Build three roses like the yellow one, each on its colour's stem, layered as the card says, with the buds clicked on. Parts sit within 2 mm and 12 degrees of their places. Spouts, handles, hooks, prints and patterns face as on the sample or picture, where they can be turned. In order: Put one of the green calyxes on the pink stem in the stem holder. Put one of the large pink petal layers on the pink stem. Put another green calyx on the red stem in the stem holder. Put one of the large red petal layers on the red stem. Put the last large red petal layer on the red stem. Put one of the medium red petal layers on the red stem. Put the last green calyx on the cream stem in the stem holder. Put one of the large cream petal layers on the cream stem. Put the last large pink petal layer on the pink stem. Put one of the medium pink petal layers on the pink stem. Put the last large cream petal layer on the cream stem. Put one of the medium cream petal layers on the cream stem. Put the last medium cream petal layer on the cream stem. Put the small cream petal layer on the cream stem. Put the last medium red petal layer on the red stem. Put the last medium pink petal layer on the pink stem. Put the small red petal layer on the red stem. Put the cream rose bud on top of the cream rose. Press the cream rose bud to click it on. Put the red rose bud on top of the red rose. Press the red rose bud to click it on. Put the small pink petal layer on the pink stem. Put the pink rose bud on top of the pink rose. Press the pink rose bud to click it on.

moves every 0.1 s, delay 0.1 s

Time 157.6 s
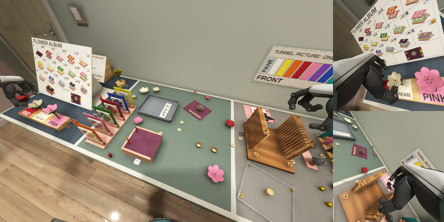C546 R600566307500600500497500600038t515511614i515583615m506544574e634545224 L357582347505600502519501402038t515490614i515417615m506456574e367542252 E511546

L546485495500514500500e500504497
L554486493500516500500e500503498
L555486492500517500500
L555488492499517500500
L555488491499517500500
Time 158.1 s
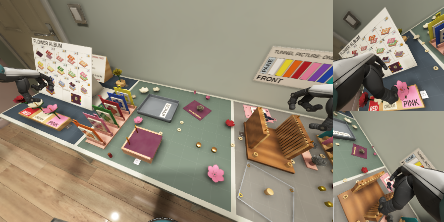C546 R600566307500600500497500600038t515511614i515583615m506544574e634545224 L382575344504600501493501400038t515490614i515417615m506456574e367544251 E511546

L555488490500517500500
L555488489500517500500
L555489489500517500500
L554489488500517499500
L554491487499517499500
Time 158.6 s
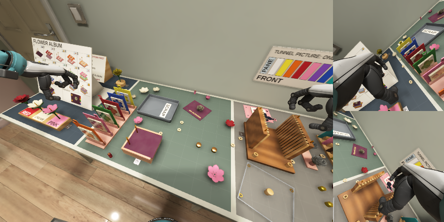C546 R600566307500600500497500600038t515511614i515583615m506544574e634545224 L412568338503600500463501407038t515490614i515417615m506456574e368540254 E511546

L554493486500517500500
L555495485500517500500
L555497484500518500500e509482520
L554499484500518499500e511479520
L554501483500517499500
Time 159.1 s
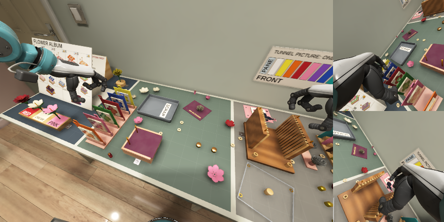C546 R600567307500600500497500600038t515511614i515583615m506544574e634545224 L441566331502600499435500424038t515490614i515417615m506456574e371533264 E511546

L553505482500517500500
L552510481500517500500
L551513481500517499500e521482527
L551515480500517499500
L551515480501517500500
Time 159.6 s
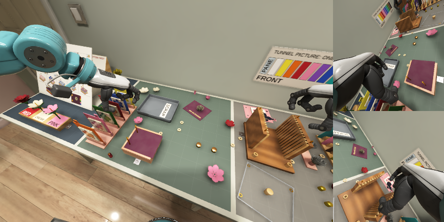C546 R600566307500600500497500600038t515511614i515583615m506544574e634545224 L469570321501600498415500447038t515490614i515417615m506456574e380522278 E511546

L550516479501517500500
L550516478500516499500e538490532
L549516478500516499500e542492531
L549517477500516499500e545493529
L548517476501517499500
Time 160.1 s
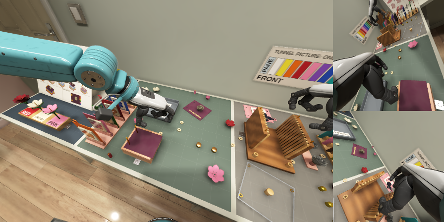C546 R600566307500600500497500600038t515511614i515583615m506544574e634545224 L495579309500600498403500475038t515490614i515417615m506456574e399515295 E511546

L548518475501517500500
L548517476500516500500
L547518474500516499500e553508518
L546518474500516499500e552510514
L546519473501516499500e555513510
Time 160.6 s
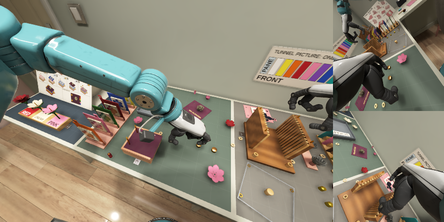C546 R600566307500600500497500600038t515511614i515583615m506544574e634545224 L521588295500600499400500506038t515490614i515417615m506456574e426516307 E511546

L545519473501515499500e554515506
L538518476500513499500
L530517481500511499500
L520515487500508500500
L513513492500505500500
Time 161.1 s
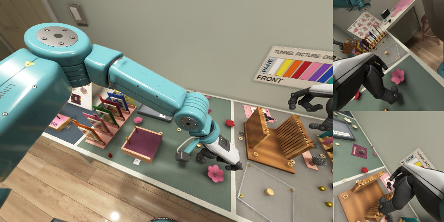C546 R600566307500600500497500600038t515511614i515583615m506544574e634545224 L541598283500600500405500530038t515490614i515417615m506456574e452525310 E511546

L506508497
hold
hold
L500500500
hold
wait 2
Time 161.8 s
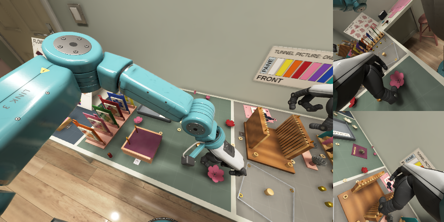C546 R600566307500600500497500600038t515511614i515583615m506544574e634545224 L543601281500600499405500533038t515490614i515417615m506456574e456528310 E511546

L499508499501500500500t501497495i501503496
L498515498t501497500i501503500m500500499
L499518498t500498497i500501497m499500500
L500516499t500499500i500501500m500501500e504506500
L500513500t500498499i500502499m500500498e503505500
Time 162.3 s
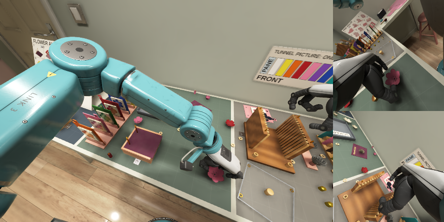C546 R600566307500600500497500600038t515511614i515583615m506544574e634545224 L543606281500600500405500533034t515487612i516420613m506456574e457530310 E511546

L500509500t500501500i500499500m500500501e502503500
L500505500t500499500i500501500m500500499
Lt500499500m500500498
hold
Lt500501500i500499500m500500501
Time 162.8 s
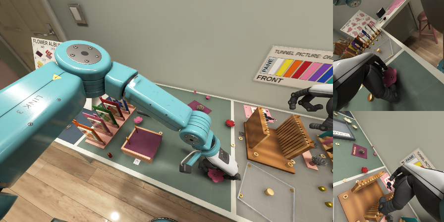C546 R600566307500600500497500600038t515511614i515583615m506544574e634545224 L543610281500600500405500533032t515486611i515421613m506456572e458532310 E511546

Lt500499500i500501500m500500501
Lm500500499
Lm500500497
Lm500500497
Lm500500498
Lt501498495i501502495m500500504
L500501500
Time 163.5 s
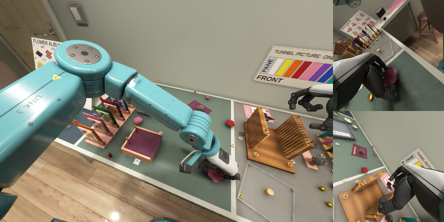C546 R600566307500600500497500600038t515511614i515583615m506544574e634545224 L543610281500600500405500533030t515485611i516422612m506456569e458532310 E511546

hold
L500501500t500497499i500502499
Lt500499500
Lt500498499i500503499m500500498
Lt500500499i500501500m500500501
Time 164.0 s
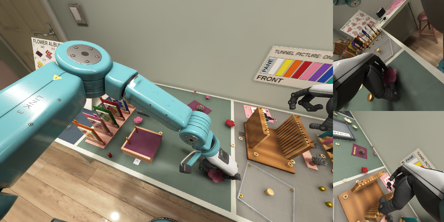C546 R600566307500600500497500600038t515511614i515583615m506544574e634545224 L543610281500600500405500533026t516482607i516425608m506456574e458532310 E511546

Lt500498499i500502499m500500499
Lt500499500i500501500m500500498
Lt500498500i500502500m500500497
Lm500500497
Lm500500497
